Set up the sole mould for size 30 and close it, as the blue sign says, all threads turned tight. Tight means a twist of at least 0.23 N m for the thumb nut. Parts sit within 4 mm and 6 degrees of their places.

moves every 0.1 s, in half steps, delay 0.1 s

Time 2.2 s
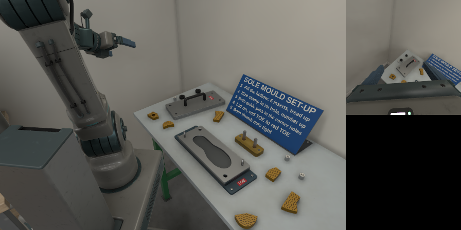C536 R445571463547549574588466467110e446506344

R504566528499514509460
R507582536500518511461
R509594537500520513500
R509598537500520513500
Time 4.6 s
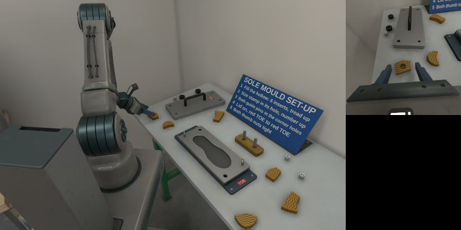C536 R457664488564567539552500414065e433540445

hold
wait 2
R504508505500496500500
R510518509502492499500
R513526512502492499500
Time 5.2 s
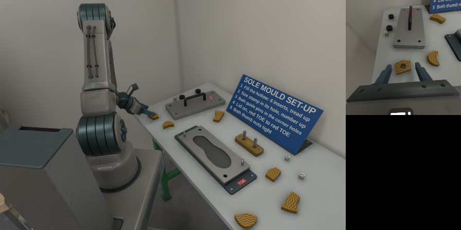C536 R457665489563567539553500415065e433540445

R512530510500494500500
R509526507
R505520502500498500500
R501510502
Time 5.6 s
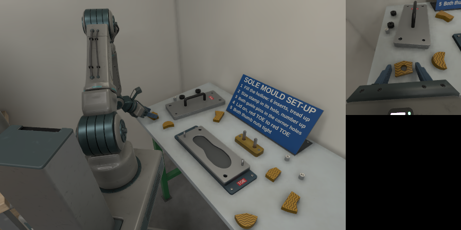C536 R459670491561567542556500417065e434545449

R500504500
hold
R500500500500500500480
hold
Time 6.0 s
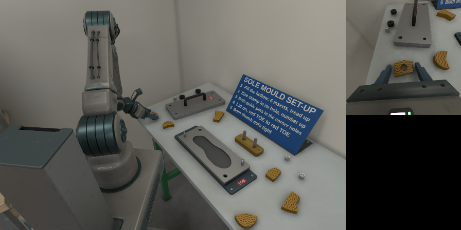C536 R460672491561566543557500418065e434546450

hold
hold
R500500500500500500494
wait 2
R501476497
R506450494500502500500
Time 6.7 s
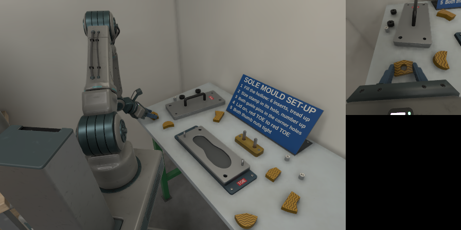C536 R459672491561566543557500418050e434547450

R520424480502512499500
R536416464500524500500
R551428452500534500500
R558452443500538500500
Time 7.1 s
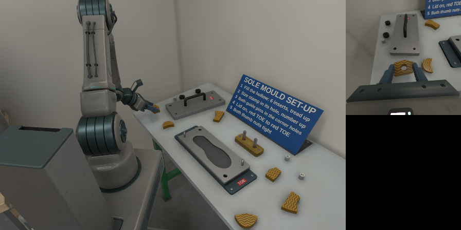C536 R465656486565567535547501412050e436535441

R559474440500540500500
R558484438500540500500
R558492438501540497500
R558496438501540497500
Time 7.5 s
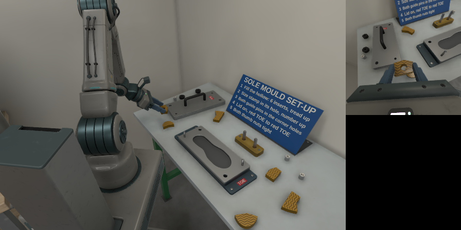C536 R477651473573567515520501402050e441529435

R557498439500538500500
R555498440500538500500
R555498440500540500500
R555498440500540500500
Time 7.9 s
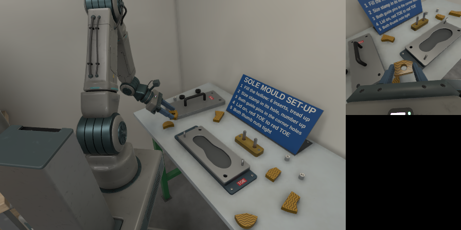C536 R489651460574567494492501400050e446528435

R555498440500540500500
R554498438499538498500
R553500440499538498500
R553500440500540500500
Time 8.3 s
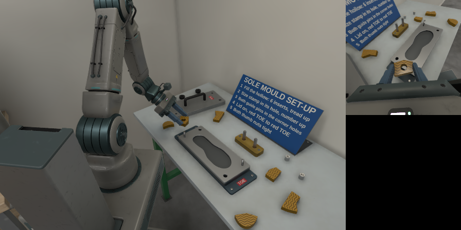C536 R501651447570567474464501407050e453528434

R553500440500540500500
R551500441500538500500
R551504441500538500500
R549510442500538500500e556516495
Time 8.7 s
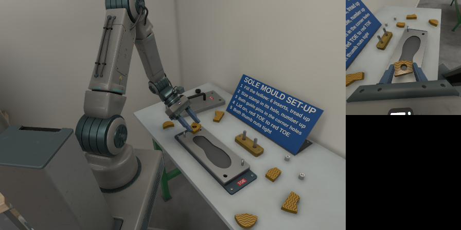C536 R512652435559567455438501421050e462529433

R550520444499538498500
R544528450499534498500
R531534463500524500500
R518534479500514500500
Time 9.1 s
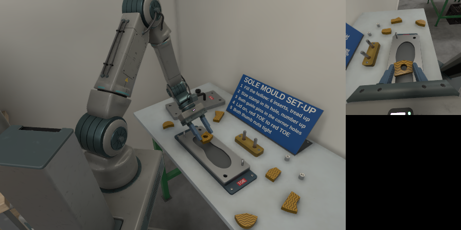C536 R522657423545567441420501440050e474534433

R509528490500508500500
R503518497
R500508500
hold
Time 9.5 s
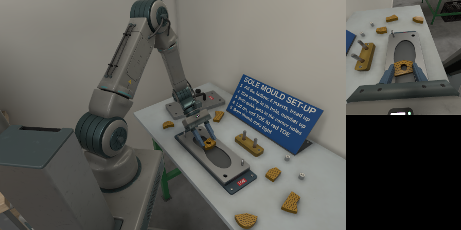C536 R524662421542567439417501444050e479539436

hold
hold
hold
R499502498
R499506498
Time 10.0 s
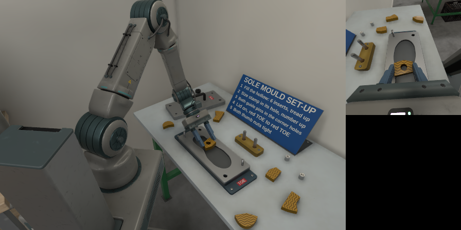C536 R524663421542567439417501444050e478540436

R499508498498500501500
R498510501
R498510501
R500510500
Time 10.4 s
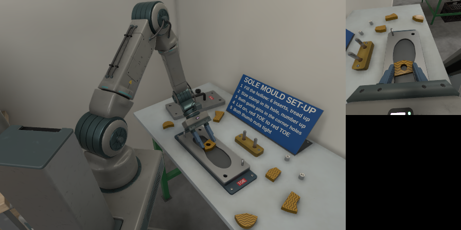C536 R524665421542567438417500444050e479541437

R500508500
hold
hold
hold
R500500500500500500510
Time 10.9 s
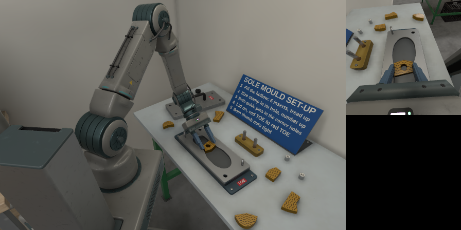C536 R524666421542567438417500444050e479543438

hold
hold
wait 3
R504482492500502500500
R507466478500504500523
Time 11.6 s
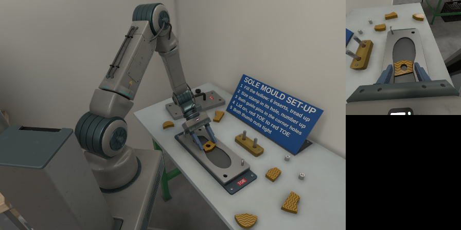C536 R524666421542567438417500444060e479543438

R514468446503514501500
R524482413503524501500
R529492394501530502500
R531496391500530500500
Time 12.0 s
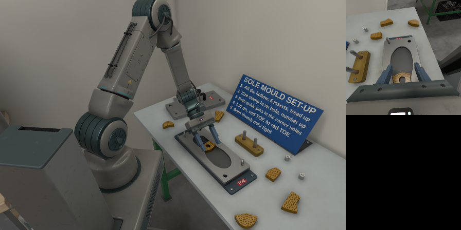C536 R527661410535568435412500452060e482537432

R529498392500530500500
R529498394502530499500
R529500394503530501500
R529500394503530501500e558504443
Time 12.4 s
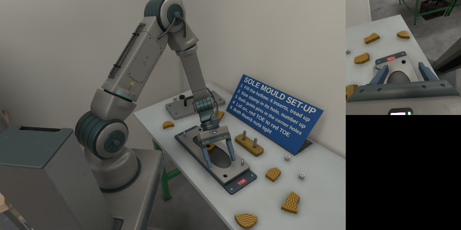C536 R533660387520568430404500473083e492537423

R529500394500530500500e557506439
R530502395500530500500
R527504399502528499500
R526508408502526499500
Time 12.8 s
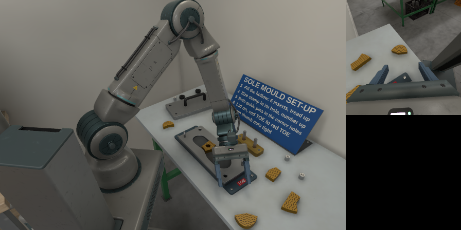C536 R540660364504569428400500495083e504538411

R520510431500520500500
R513512455500514500500
R508512474
R503512486500504500500
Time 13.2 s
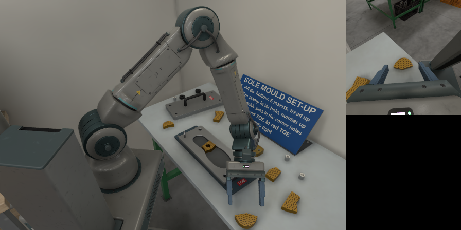C536 R544662349492569428401500510083e512542402

hold
hold
hold
hold
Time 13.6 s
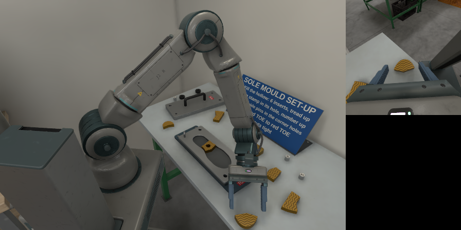C536 R545664347491569429401500512083e514543401

hold
R498518494
R498536488
R497540486
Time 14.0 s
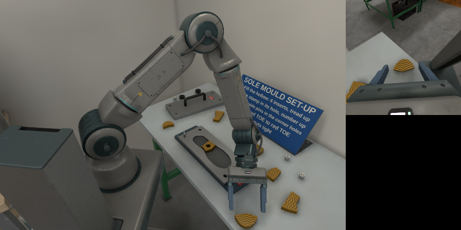C536 R544667346491569429401500512083e515544401

R499532492
R499518496
hold
hold
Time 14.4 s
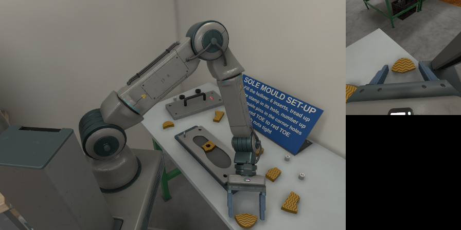C536 R544672345491569429401500512083e518550402

R500500500502500499480
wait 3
R500500500500500500494
hold
hold
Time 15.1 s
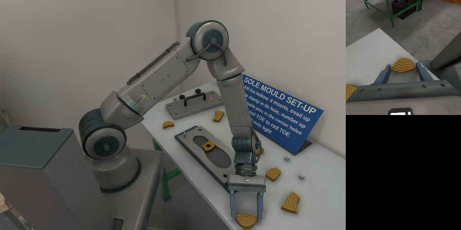C536 R544672345491570429401500512068e518550402

R499480504
R498460511499496498500
R495446538499486498500
R488446566498476501500
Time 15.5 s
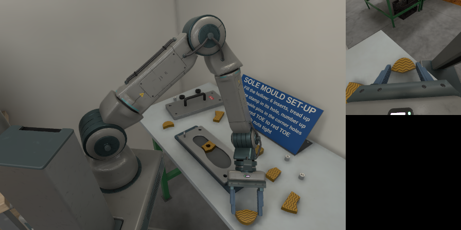C536 R544667346493570429400501510068e516546402

R485460588498468501500
R486476595500464500500
R484490597500464500500
R485496599500464500500e452490549
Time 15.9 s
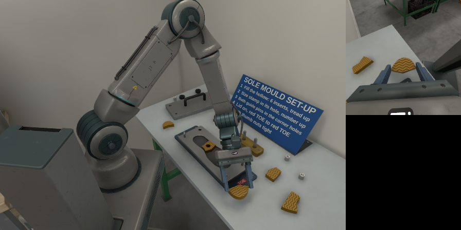C536 R541660365511570429401501486068e503537411

R485500599500464500500e455494546
R484500597500464500500e454496542
R487504592500466500500
R487504581498470501500
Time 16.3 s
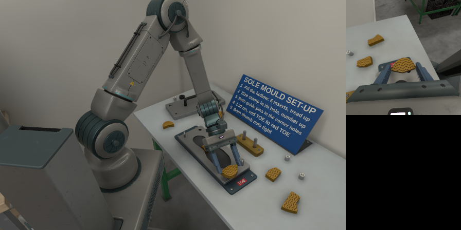C536 R538660384527570434407501463068e493536421

R490508561500478500500
R494508543500484500500
R496508525500492500500
R497508514500496500500
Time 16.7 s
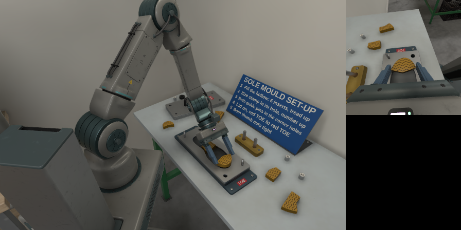C536 R536662398538570439415500447068e487537428

hold
R501500502
hold
hold
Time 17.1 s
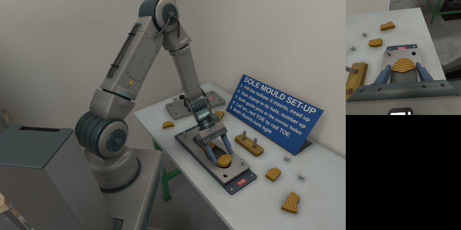C536 R536663399539570440416500446068e486538429

hold
R500500500
R502506499497500499500
R502508499
R500510500
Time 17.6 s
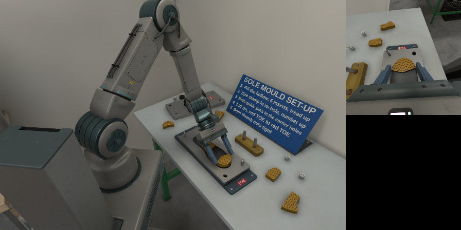C536 R536664399539569439416500446068e487538430

R500510500
R500510500
R500508500
hold
